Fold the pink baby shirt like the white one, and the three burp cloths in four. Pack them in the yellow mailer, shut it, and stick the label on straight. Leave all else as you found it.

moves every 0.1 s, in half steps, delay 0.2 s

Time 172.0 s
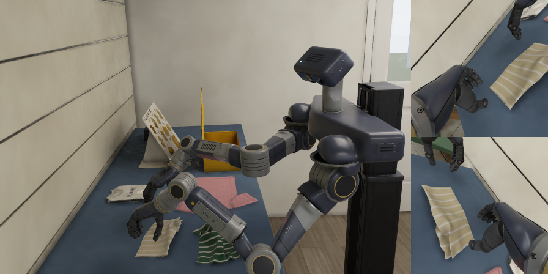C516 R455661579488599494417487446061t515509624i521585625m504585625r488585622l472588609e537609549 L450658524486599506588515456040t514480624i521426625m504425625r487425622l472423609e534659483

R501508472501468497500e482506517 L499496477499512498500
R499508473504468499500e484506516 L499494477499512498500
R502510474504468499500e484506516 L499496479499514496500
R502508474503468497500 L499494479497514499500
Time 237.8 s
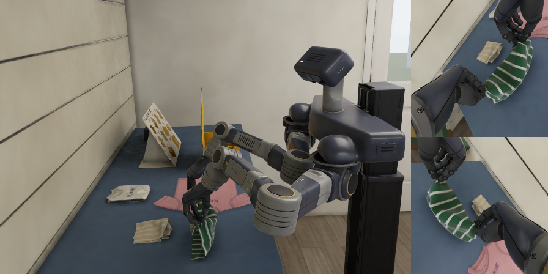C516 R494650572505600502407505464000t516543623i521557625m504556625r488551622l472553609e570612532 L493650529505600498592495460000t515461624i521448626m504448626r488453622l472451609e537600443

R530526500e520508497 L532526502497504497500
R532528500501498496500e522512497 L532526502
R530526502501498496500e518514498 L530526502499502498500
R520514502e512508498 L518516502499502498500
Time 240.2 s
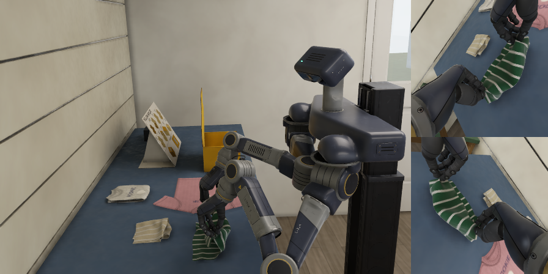C516 R504659572508600503408509462000t516543623i521557625m504556625r488551622l472553609e577616531 L503659529508600497590491458000t515461624i521448626m504448626r488453622l472451609e542656463

R503500501 Le511538551
R511506502502498499500 L511504502499502498500
R524512502501494497500 L524510502499506496500e511506494
R532514500501494497500 L532514502497506497500e510494473
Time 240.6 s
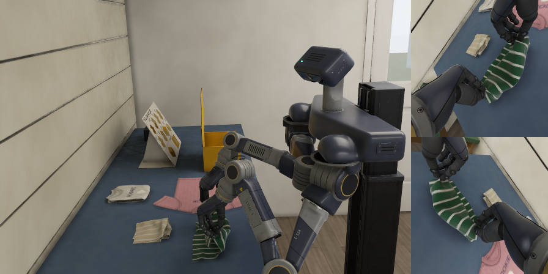C516 R505660572508600504408509461000t516543623i521557625m504556625r488551622l472553609e577616531 L503660529509600497590491457000t515461624i521448626m504448626r488453622l472451609e545664473

R532514500502494495500 L532514502497506497500e509492471
R532514502502494495500 L530514502499506496500e513500483
R530514502501494497500 L528512503499506496500e518514502
R513508502498496505500 L514508504501504504500e527526518
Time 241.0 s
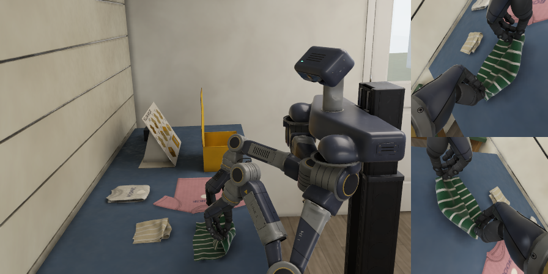C516 R511663572511599506411513457000t516543623i521557625m504556625r488551622l472553609e581618531 L510663528511599494587488453000t515461624i521448626m504448626r488453622l472451609e547663468

R492504503494500513500 L494504502506500513500e535530515
R480502505491502518500 L481502500508498518500e543532515
R479502505490502520500 L478502499509498520500e548530515
R480504505490502520500 L479502501511498519500
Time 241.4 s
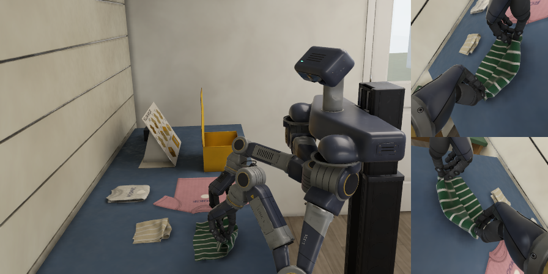C516 R511664572503600502410504456000t516543623i521557625m504556625r488551622l472553609e583620531 L509664529504600498588496452000t515461624i521448626m504448626r488453622l472451609e555669471

R480506505490504520500 L482506502511498519500
R482508502490502520500 L482508502509496520500e566534532
R508498504502500495500 L501498502499500503500
L498494501
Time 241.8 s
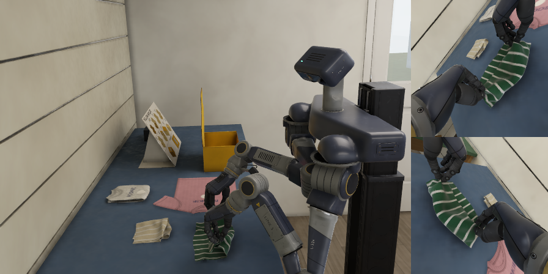C516 R505666572488599495410487458000t516543623i521557625m504556625r488551622l472553609e583624532 L506665528495600503588506453000t515461624i521448626m504448626r488453622l472451609e561673473

hold
hold
hold
hold
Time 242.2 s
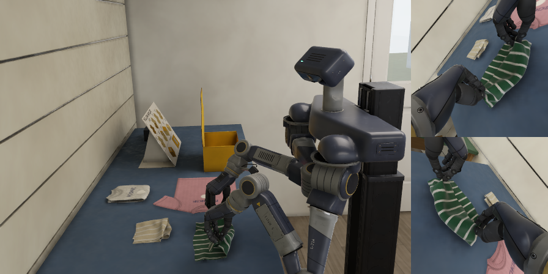C516 R507665572494600498410494457000t516543623i521557625m504556625r488551622l472553609e583622532 L506664528493600502588507453000t515461624i521448626m504448626r488453622l472451609e561673473

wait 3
R503500501
Re501494502 L501500502e515496506
Re501490502 Le529492509
Re503488503 L503500501e537490515
R503502501e503488503 Le541490520
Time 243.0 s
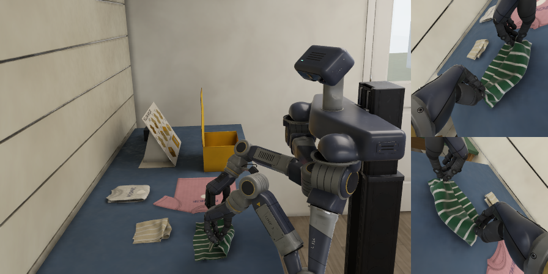C516 R507665572494600498410494457000t516543623i521557625m504556625r488551622l472553609e583621532 L505664528493600502588507453000t515461624i521448626m504448626r488453622l472451609e564672474

Re504484505 Le546486524
Re504482505 Le550482529
Re504480505 Le553480537
Re504480507 Le555478542
